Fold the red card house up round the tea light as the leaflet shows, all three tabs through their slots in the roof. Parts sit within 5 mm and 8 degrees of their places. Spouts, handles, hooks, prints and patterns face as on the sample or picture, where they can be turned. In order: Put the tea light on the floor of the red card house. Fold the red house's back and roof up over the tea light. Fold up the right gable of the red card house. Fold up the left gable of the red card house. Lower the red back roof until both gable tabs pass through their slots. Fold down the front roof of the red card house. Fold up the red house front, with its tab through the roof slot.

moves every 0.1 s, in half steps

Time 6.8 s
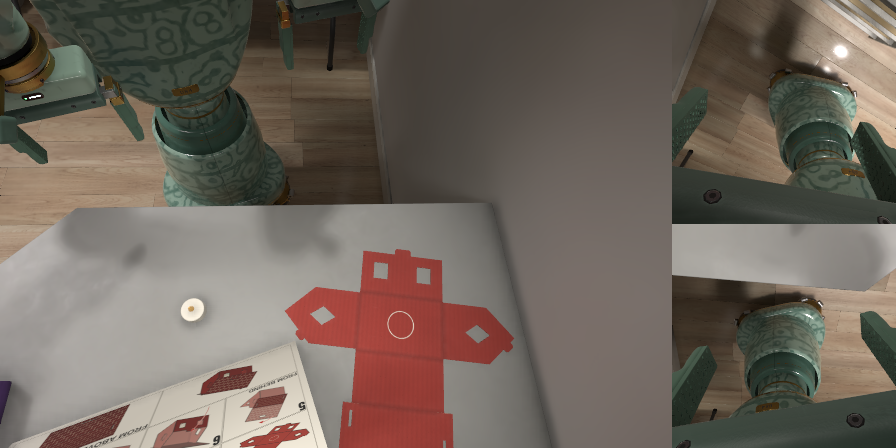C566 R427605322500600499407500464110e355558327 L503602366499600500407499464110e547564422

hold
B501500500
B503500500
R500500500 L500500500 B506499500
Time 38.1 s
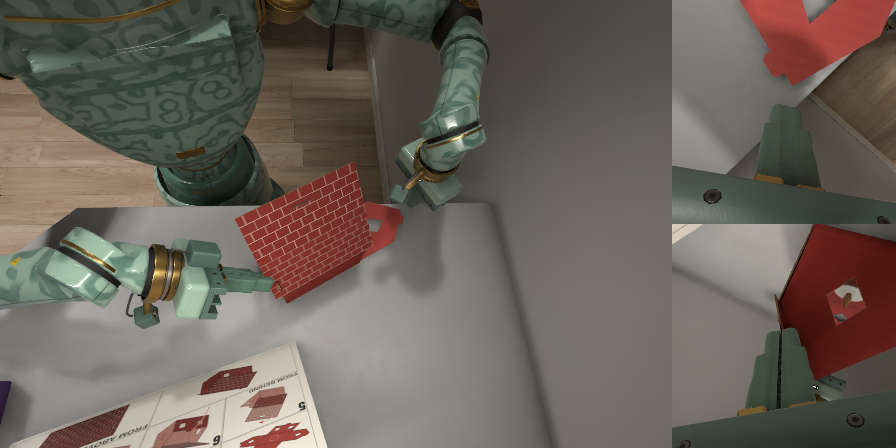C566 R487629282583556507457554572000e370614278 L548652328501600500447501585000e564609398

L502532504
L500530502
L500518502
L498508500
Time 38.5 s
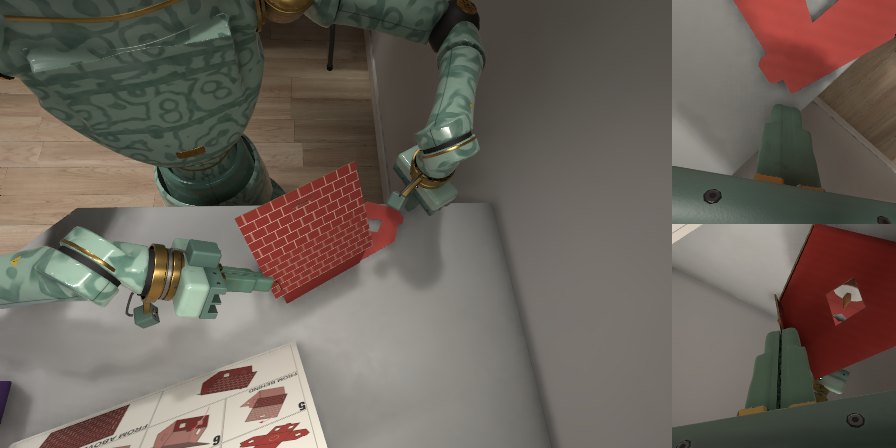C566 R487629282583556507457554572000e370614278 L548657329501600501447500585000e563611399

hold
hold
R500506500 L491504491500502498500
L486502484502502496500
L484502482
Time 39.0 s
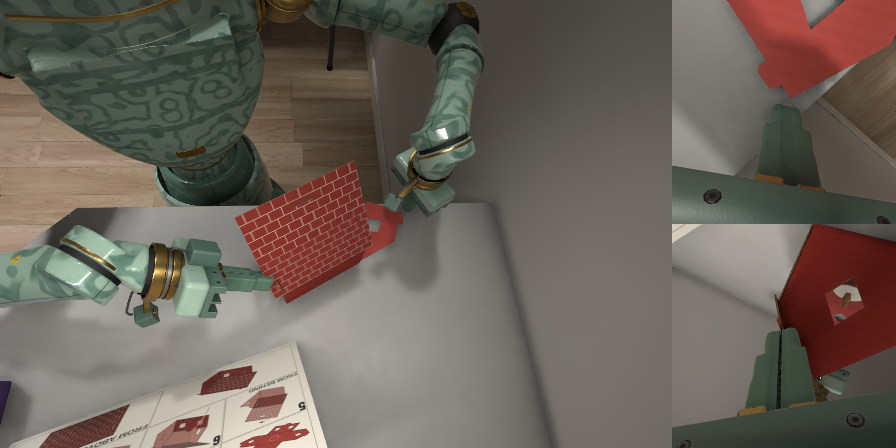C566 R487629283583556507457555572000e370614278 L547657328503600502448500585000e563612396

R500506498502500500500 L487500489
L491494493498502504500
L492482495493502509500
R502504504500500504500 L489464493488500519500
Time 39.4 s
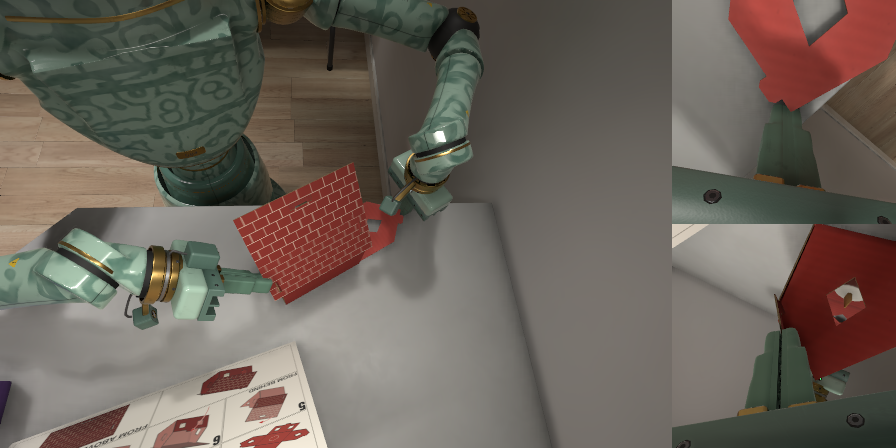C566 R486629282583555507458555573000e369614278 L545656326502600501448500586000e563611395

L485450490485500527500
R504506504 L481448488483500530500
L477456488481500530500
R504506504 L477462488481500530500
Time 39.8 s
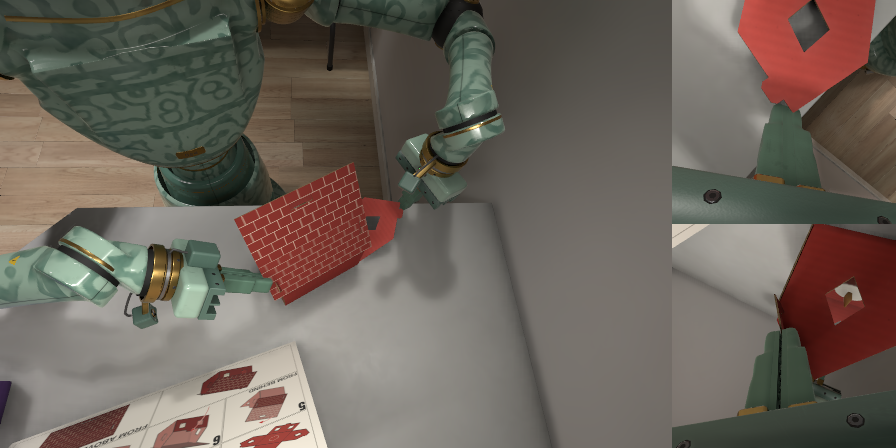C566 R486629282583556506458555572000e370613278 L542645324480597488449500586000e564608400

R504506504500500504500 L475466487483500530500
L475468485483500530500
L475472485483500530500
L469472485483500528500
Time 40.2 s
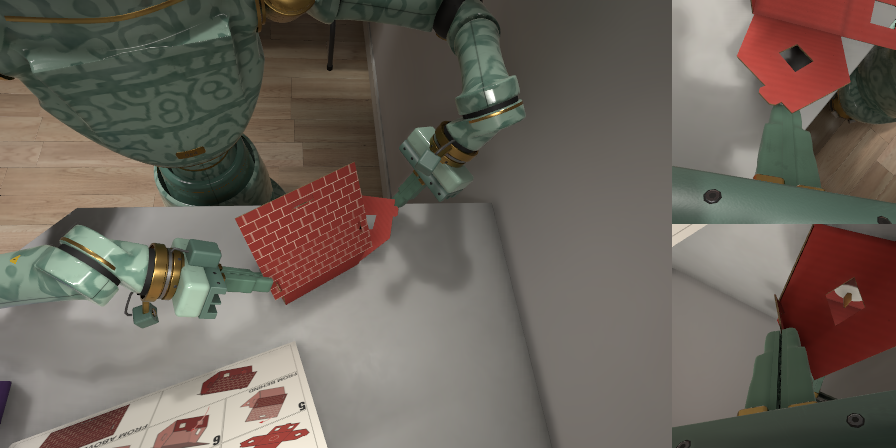C566 R487629282582556506457555572000e370613278 L536638320458587475448500586000e564606405

L462472482486500523500
L452480481491500513500
L446492482497500508500
R502506502 L443502484498500504500
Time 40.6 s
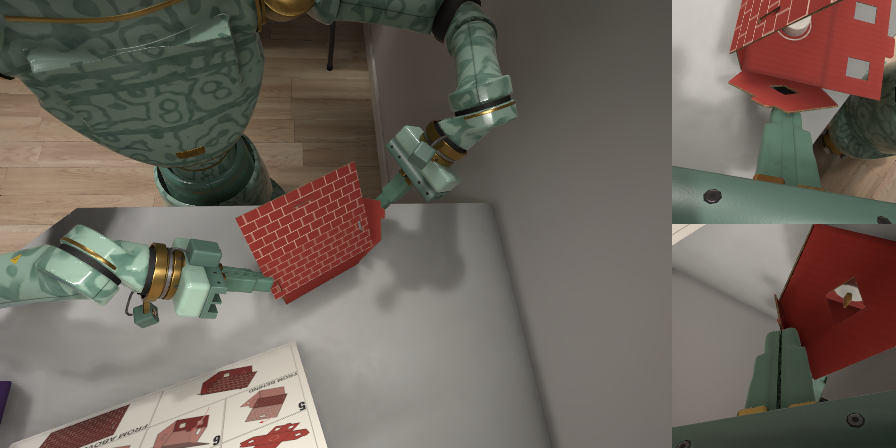C566 R487629282582556506457555572000e370613278 L526633316449580469448500586000e564608403

L445510486498500502500
L461510492498500502500
L476508496
L490506499500500502500
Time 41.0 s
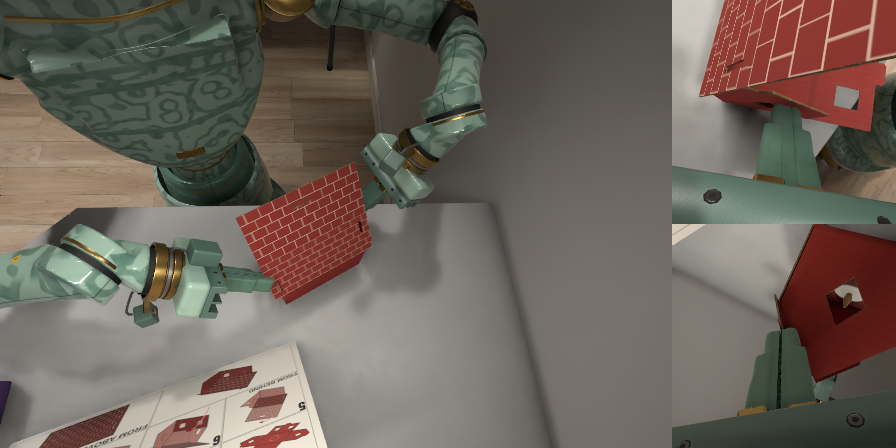C566 R487629282582556506457555572000e370613278 L518635314448579468448501586000e563612400

hold
hold
hold
L496496500
R502506504 L494494497500500502500
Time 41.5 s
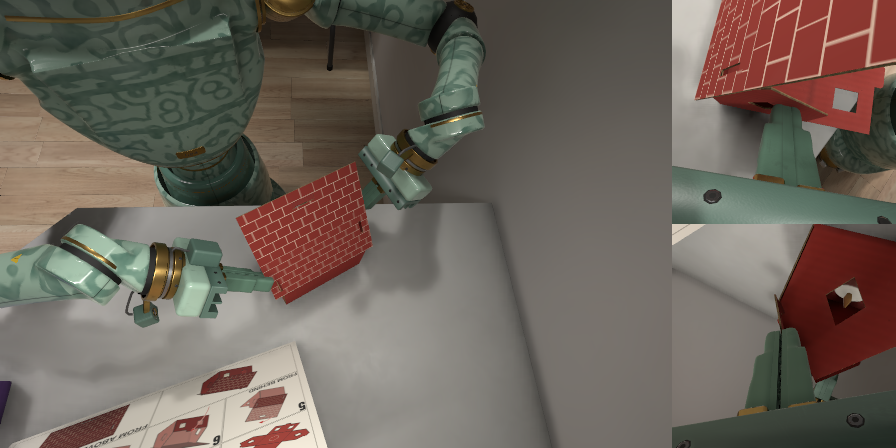C566 R487629282582556506457555572000e370613278 L516635314447579468448500586000e563612399

R502506504500500502500 L494496497
R499508506498500500500
R499508506496500500500
R499508506496498500500
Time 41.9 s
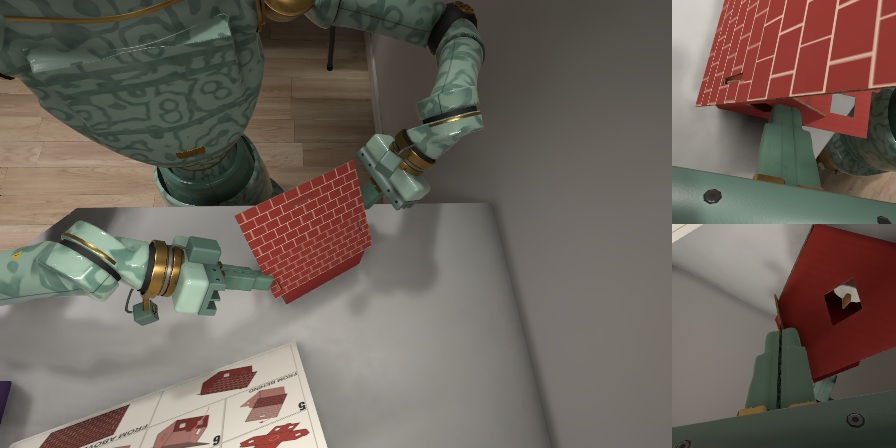C566 R486629283583555505458557571000e369613278 L516635314446578468448500586000e563612399

R499508506494498497500
R499510508492500497500
R499510508492500497500
R499510508492498497500
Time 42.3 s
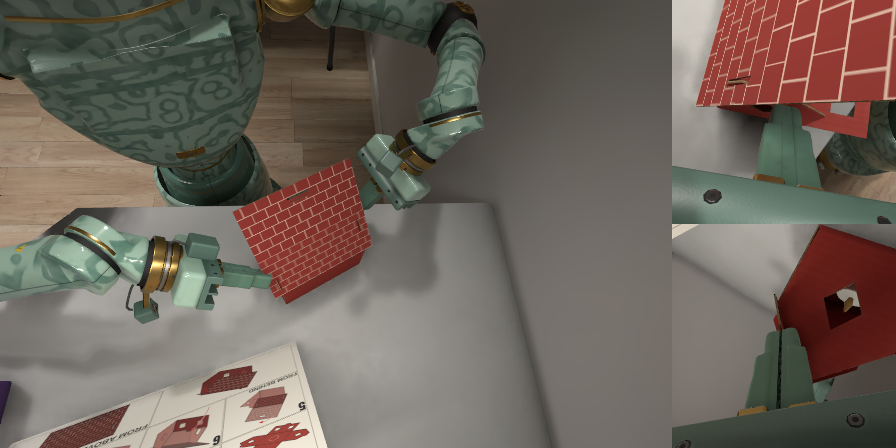C566 R486630283585552501461563567000e368615278 L516635314446578468448500586000e563612399

R497510508492498497500
R497512510492500497500 L500500502
R499512510494500499500
R499512508496498500500
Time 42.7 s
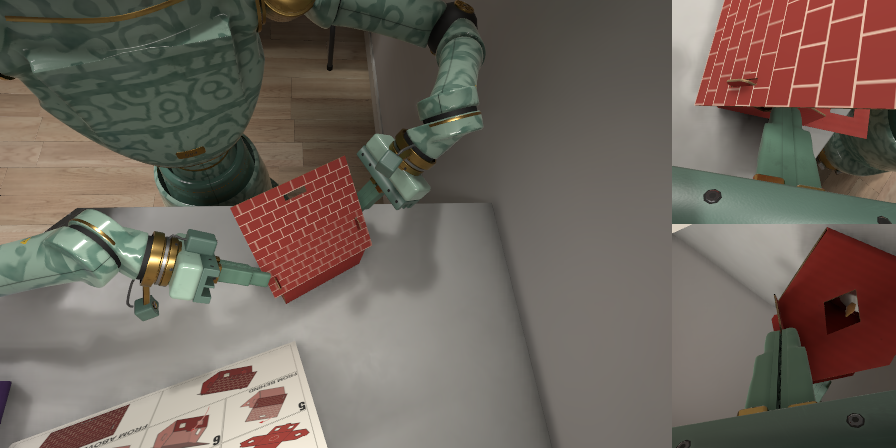C566 R486630284587548497464569562000e366617279 L516635314446578468448500586000e563612399

hold
hold
hold
R499506508500498502500 L504496502
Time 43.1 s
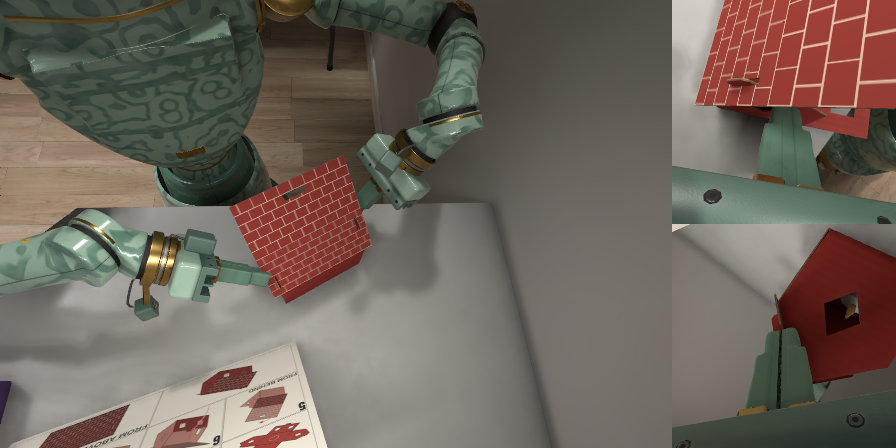C566 R486630284588547497464571561000e366618279 L516635314446578468448500586000e563612399

R497500510498498502500 L508488505
R497498512496498500500 L515476508
R497496510494500499500 L521468512
R500500502500500502500 L519466510504500498500
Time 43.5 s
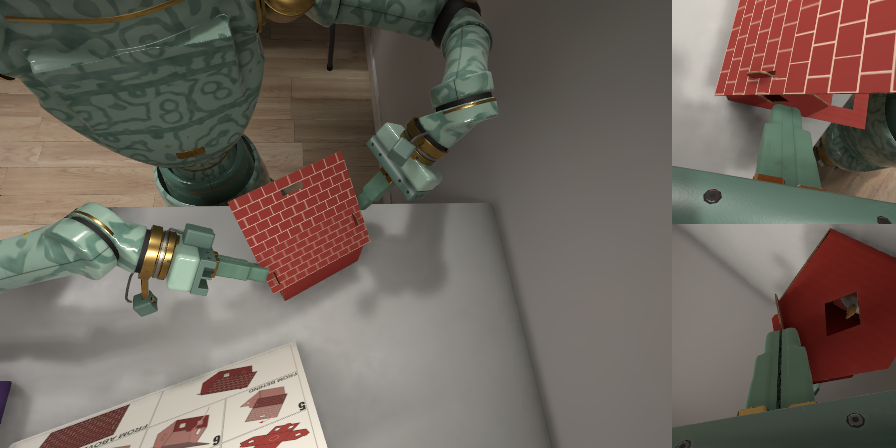C566 R485630286588547496464572559000e365618280 L520630316447578468448499586000e564609401

R505504494508500505520 L516466506508500497500
L512468501510502497500
R500502498502500502500 L512468499510502497510
R496496502 L512468501508502497507
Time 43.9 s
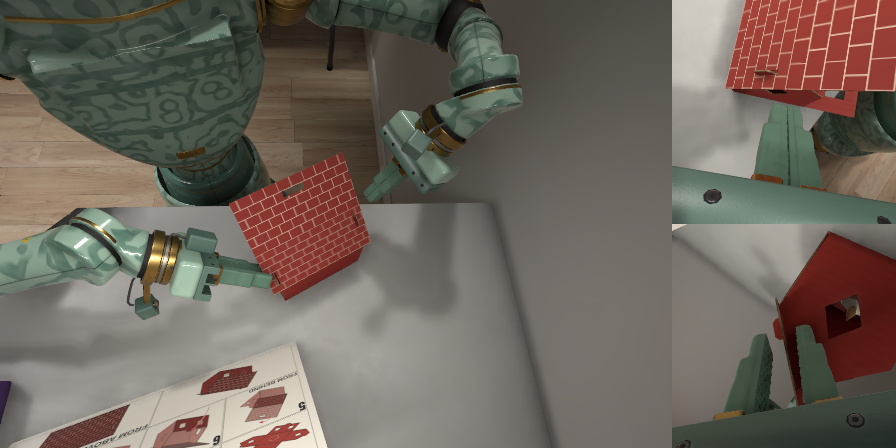C566 R485631285587549498463569562020e366617279 L523622316448582475449494586009e564607396

R488492503 L510468503508502497513
R478486504 L510468501511502495500
R467484507500498502500 L510466499511500495514
R463496528495488510500 L508466497510500497500
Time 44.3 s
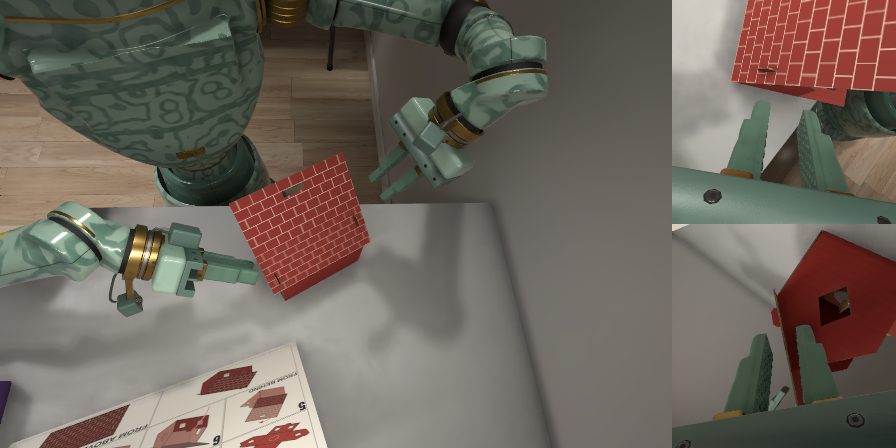C566 R480628286586550499461569561020e362615279 L525615316450585482450489586023e564603390

R460512554488478517500 L504466496508502497510
R461520564486474523500 L497470492508502497500
R459522564488474523500 L491474489510502497509
R457522566488472523500 L484480484511502495500
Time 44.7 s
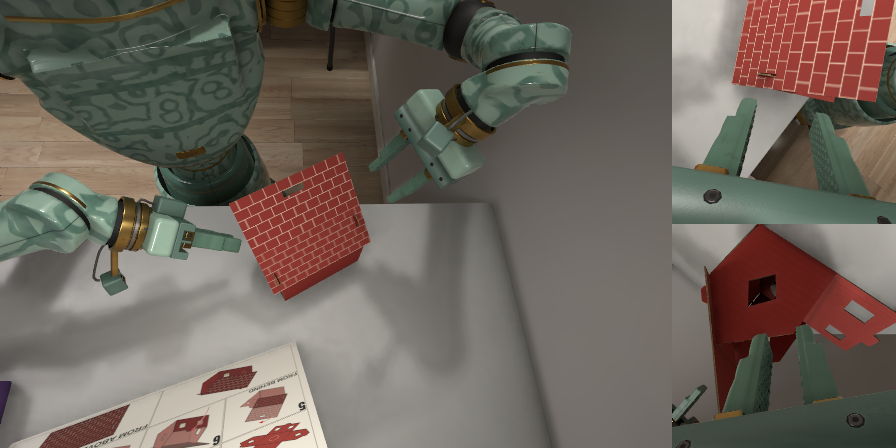C566 R471632300577563508440567544020e359609278 L524609314452587489451484586042e564599383

R459520564488472523497 L478488482509500495510e492476463
R463520565487474525500 L474494481508500497500e493472471
R467522567487474525495 L474498483508502497509e493468473
R479524564488474523500 L474502483510502497500e491472471
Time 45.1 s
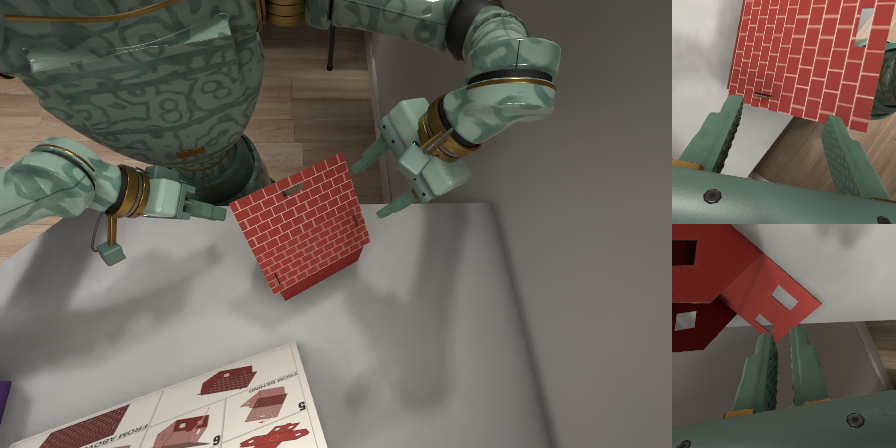C566 R463637314562577515422558524012e361602277 L518608310455589496451479585061e562593375

R492524559488474523497 L472502483510500497500e489476469
R506524555486472523500 L472504483508500497500e489472473
R519522546486472523500 L474506483508502497500e489472475
R526522539488474523500 L473508485508502497500e487474473
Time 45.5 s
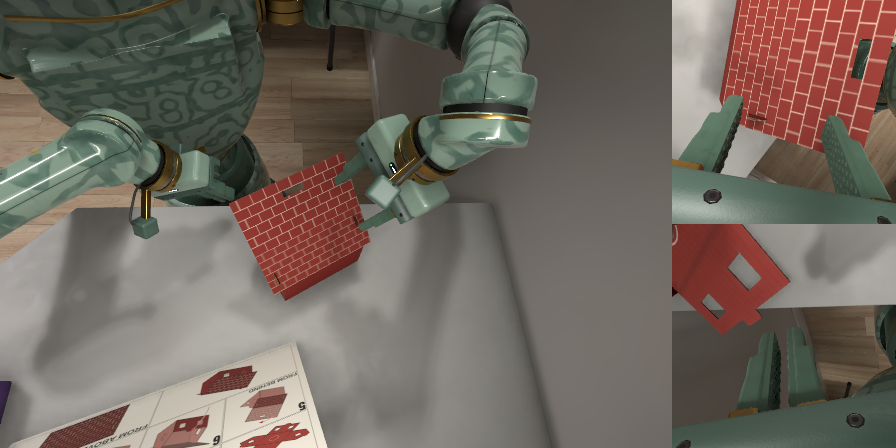C566 R465642324547587517412547503008e377596275 L513609306457590503451474584061e560586369

R529522533488474523492 L473512485508502497500e487480474
R531518527488474523500 L477516488508502497500
R534518524488474521500 L483522492508502497500
R534518522488474521500 L492530497508500497500
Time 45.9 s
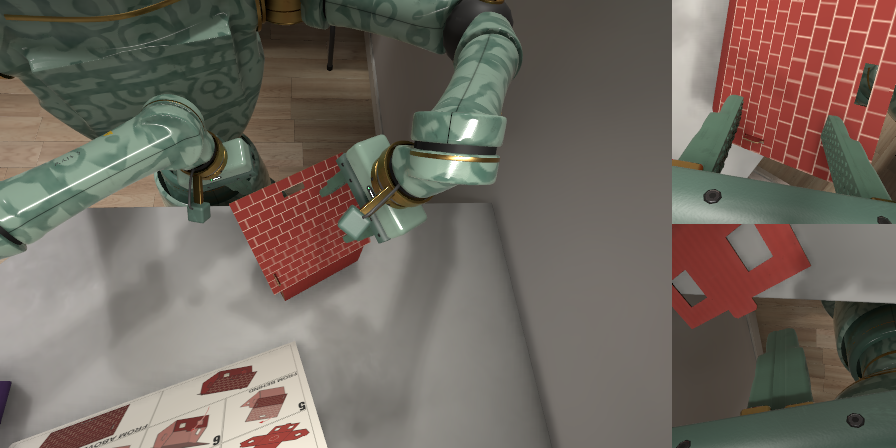C566 R473647331525596515407528478000e397590279 L508614303459591511452469582061e557584363

R536516520486474521500 L498534500508500497500
R536516518486476521500 L497532506506500497500
R532514517488476523500 L495530510
R523510510488474523500 L493528509
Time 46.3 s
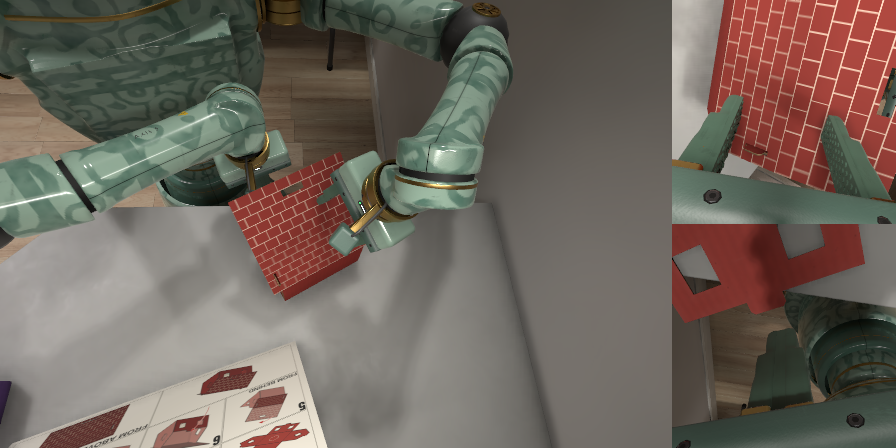C566 R480651335506600508409508458000e416584288 L507621304461591514451466581061e557587362

R514510505488476519500 L495524510
R506522503491486511500 L497522508
R500534500 L498520504
R500530500 L498518500
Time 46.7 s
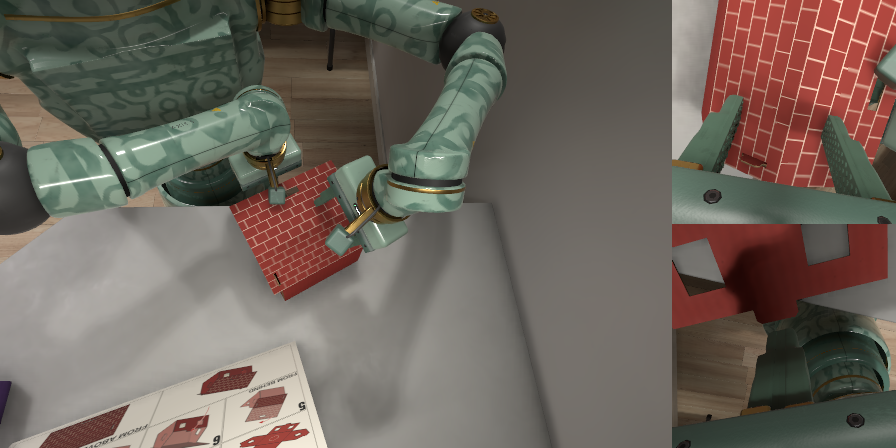C566 R481657335498600503413499450000e424583294 L506626306461591514452466581061e557590363

R498518500 L500514500
R500508500 L500508500
R500502500
hold
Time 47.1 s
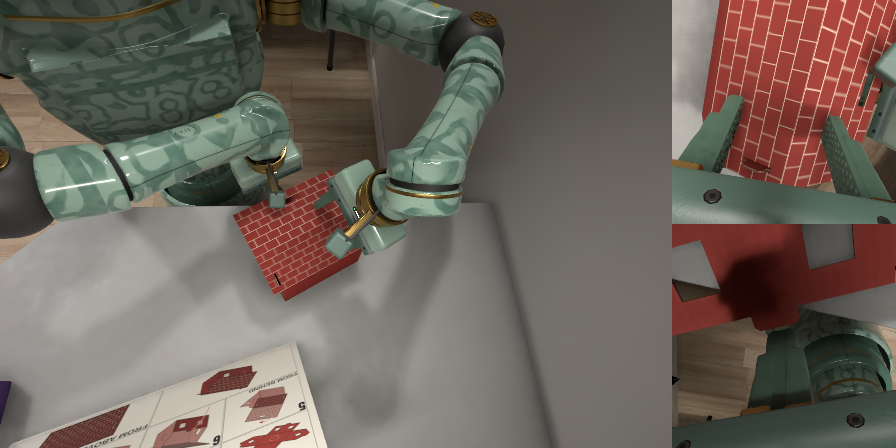C566 R481658335498600503413500450000e424585294 L506627305461591514451466581061e557591363

L500500502
hold
hold
R502496498500498500500 L500504502
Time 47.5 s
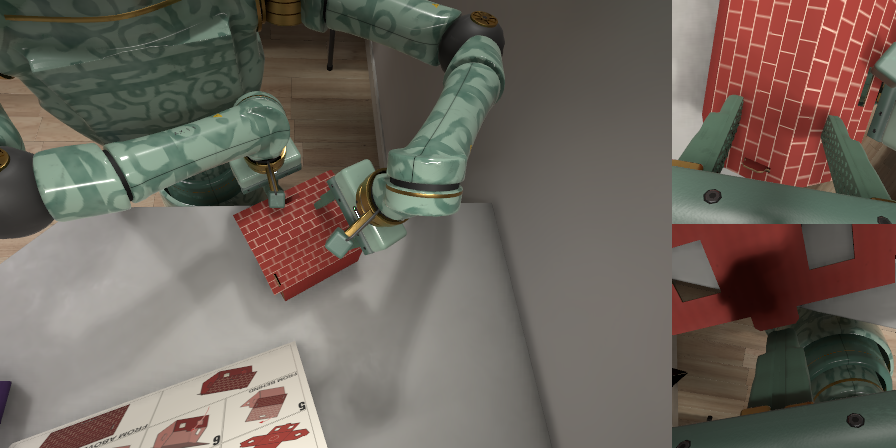C566 R481658335498600503413500450000e424585294 L507627305461591514451466581061e557591363

R503494494500496500500 L500508502
R505496492
R505496492
R503490494496500498500
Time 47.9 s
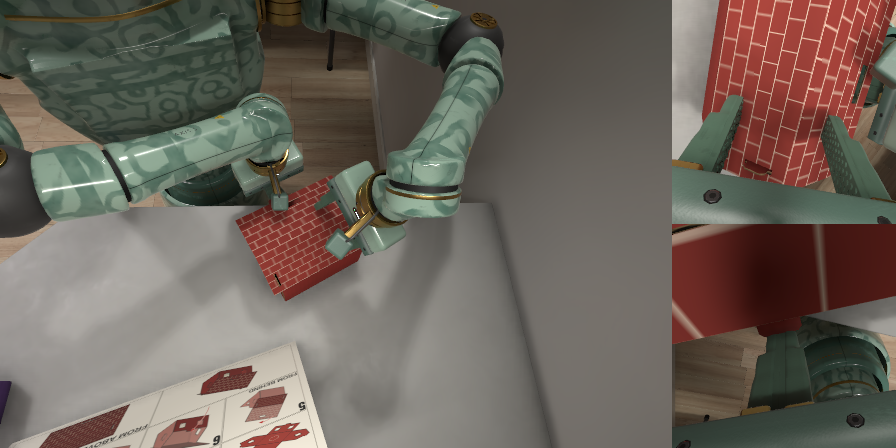C566 R482657333498600503414500449000e424584294 L507628305461591514451466581061e558592363

R502482496492500495500
R505470492483500488500
R507462489472500483500
R507464487468500481500
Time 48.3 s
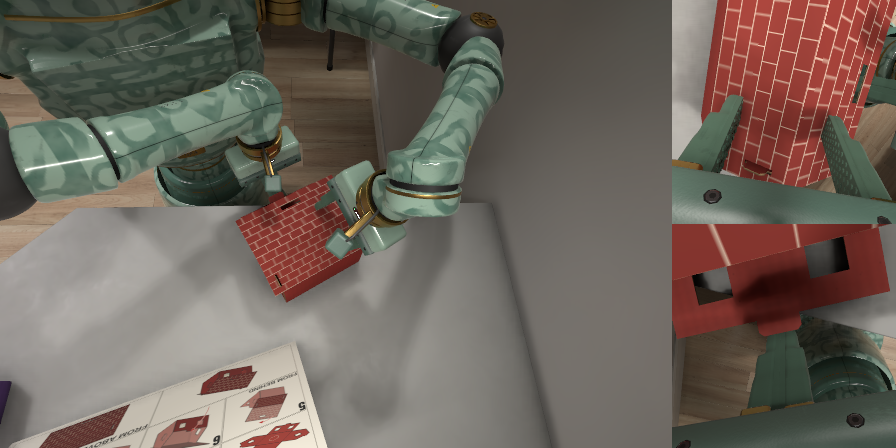C566 R483651331508599487414500449000e423577295 L507628305461591514451467581061e558592363

R510470485468500481500
R510476483468500483500e508462521
R510478483468500483500e512470523
R510480481468500481500e511470525
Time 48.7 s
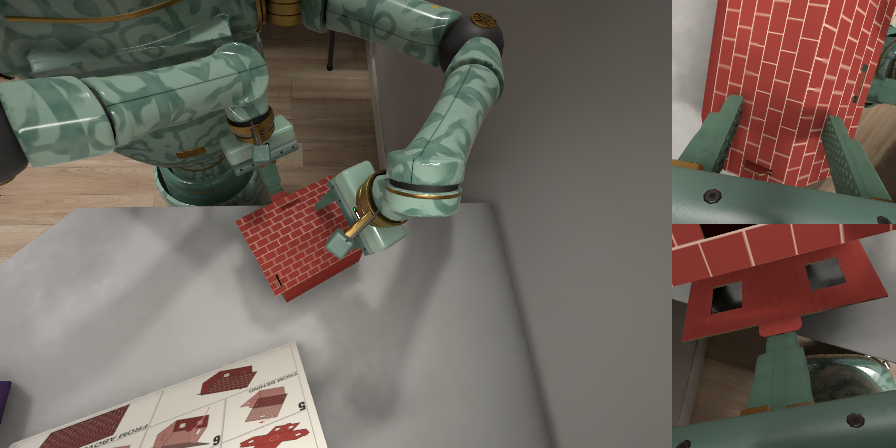C566 R485646328520592467414500449000e425569300 L507628305461591514451467581061e558592363

R510480481468500481500
R512480479470500483500
R514480477470500483500
R512484481477500488500
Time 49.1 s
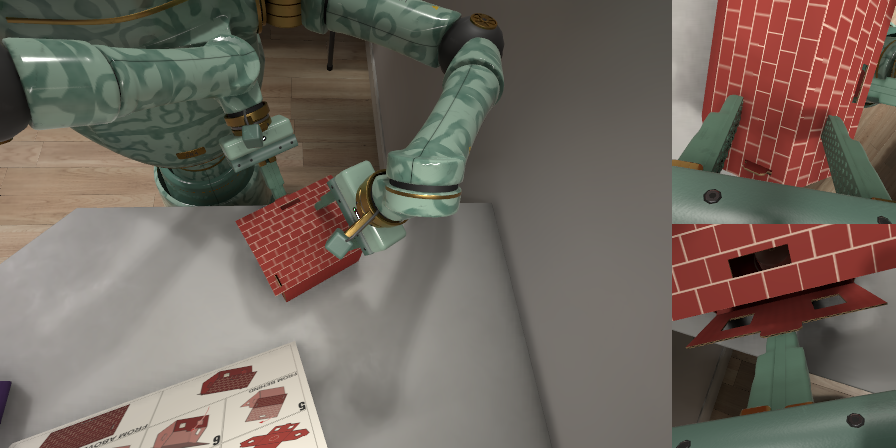C566 R488641323533577445414500448000e428562307 L507628305461591514451467581061e558592363

R507490489487500493500
R503494492492500495500
hold
hold
hold
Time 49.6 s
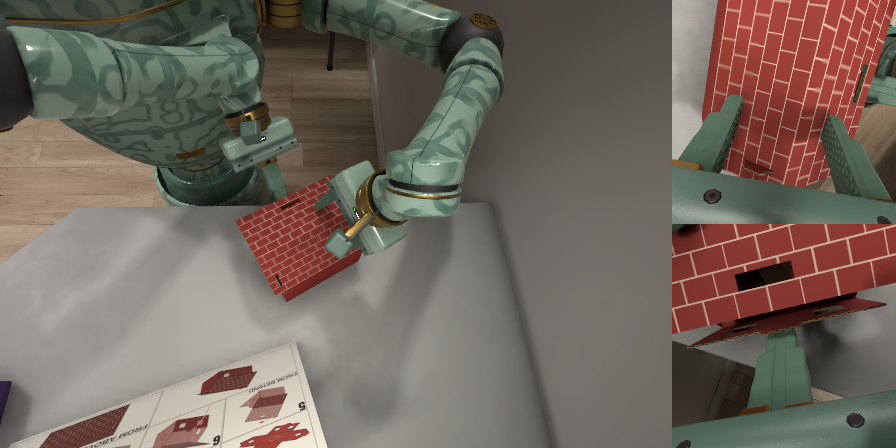C566 R489640322535573442414500449000e428560309 L507628305461591514451467581061e558592363

R505506492498502500500 L498504500
R510514481 L498506500
R515520475498500500500 L498508502496500500500
R515524471 L498508502494502497500
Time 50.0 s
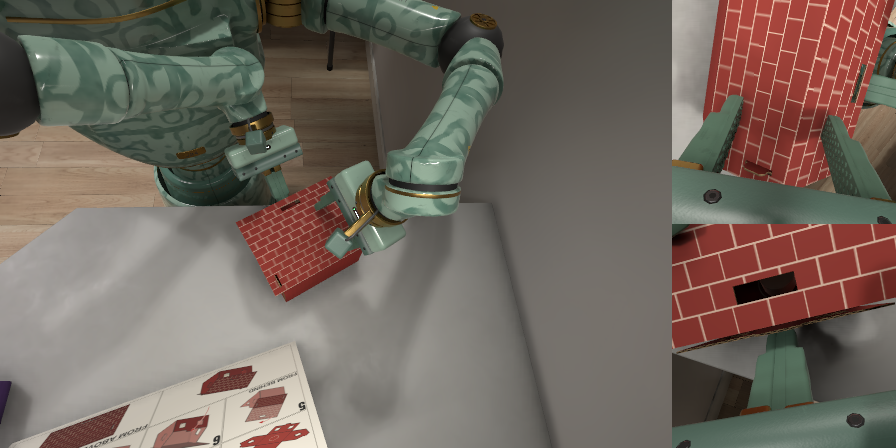C566 R491643319535572440414500449000e429562308 L507628305461591513451467581061e558592364

R512520477 L498510502487502493500
R508514485 L498512502479500488500
R505506492 L498512504477500486500
L498510504479500488500
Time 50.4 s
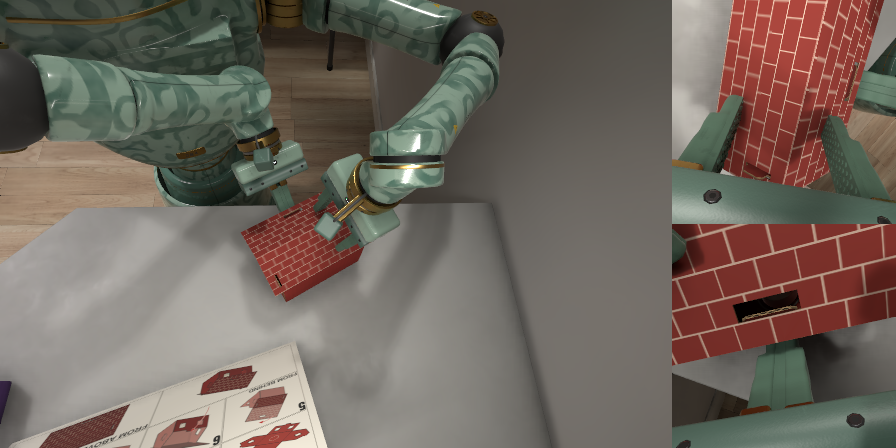C566 R493647314535572440414499449000e430565307 L506630306469595500450484585061e559593367

L498510504481500490500
L498510504483500490500
L498508502485500490500
L498508502489500493500
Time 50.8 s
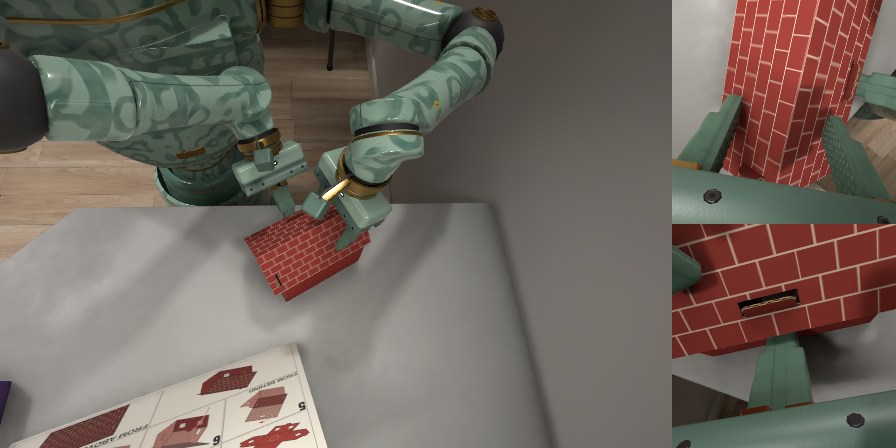C566 R493647314535572440414499449000e430565307 L506631306477596487449499586061e561595370

L500510500490500495500
L500512500492500495500
hold
hold
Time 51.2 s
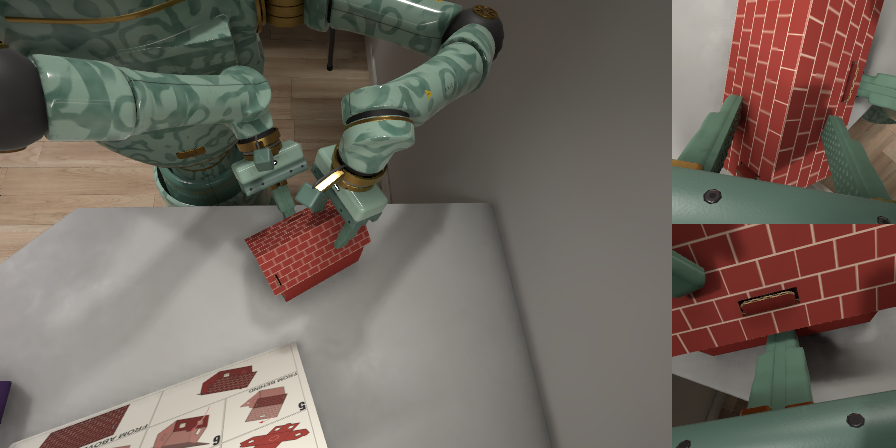C566 R493647314535572440414499449000e430565307 L506631306479596482449505586061e561595372

R498496504502500500500 L500504498
R493492509506500503500 L500496498500500500519
R486486523513500507500 L500480498
R480480538523500512540 L504458502498500500514
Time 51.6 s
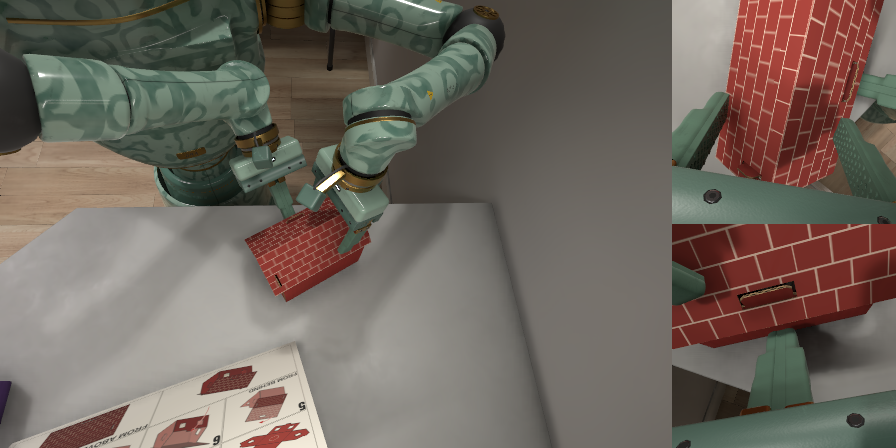C566 R492645317533576444414500449000e428564306 L506629306479596483449505586080e561594371

R473472546528500517540 L517440514
R471470547530500517540 L532434521
R475472544527500515530 L538444522
R480478534521500512500 L534462520
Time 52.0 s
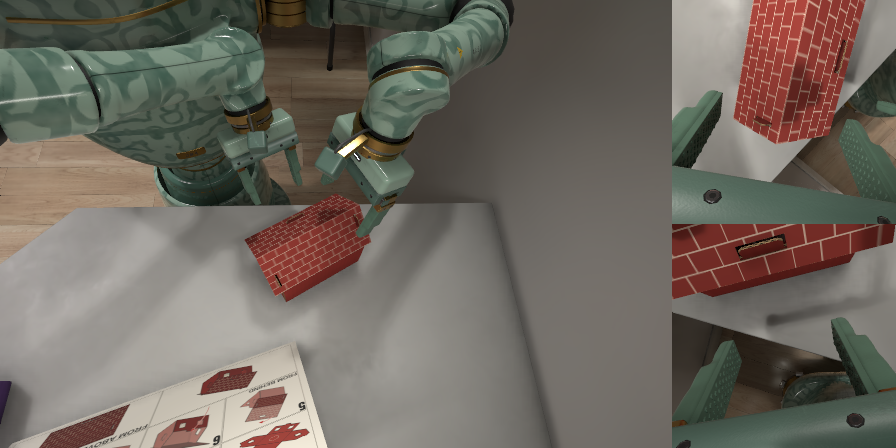C566 R486639327523589462414500449070e424562302 L512617310480596482449506586090e562588376

R490488519511500507500 L519482512
L506494505
hold
hold
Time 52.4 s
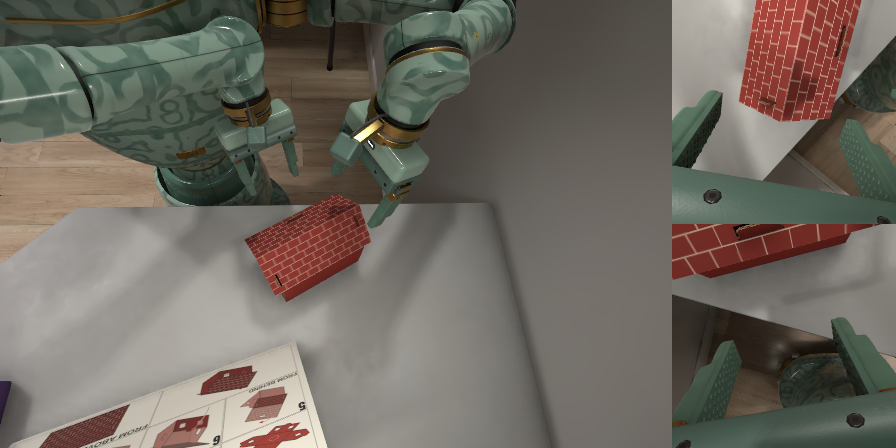C566 R485638329520592466414500449070e423562301 L515614311480596482449505586090e563587379

hold
hold
hold
hold
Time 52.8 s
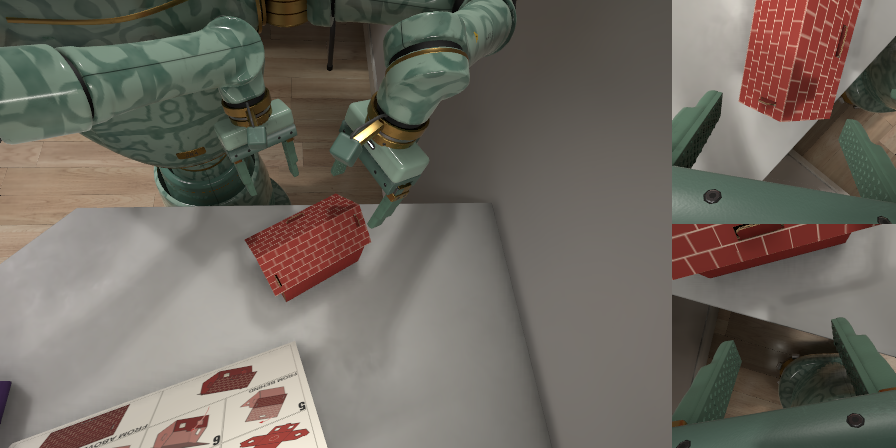C566 R485638329520592466414500449070e423562301 L515614311480596482449505586090e563587379

hold
hold
hold
hold
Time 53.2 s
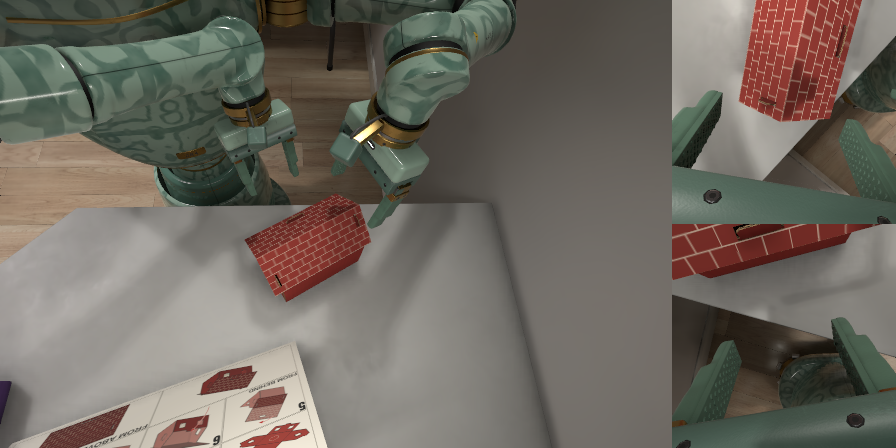C566 R485638329520592466414500449070e423562301 L515614311480596482449505586090e563587379

done
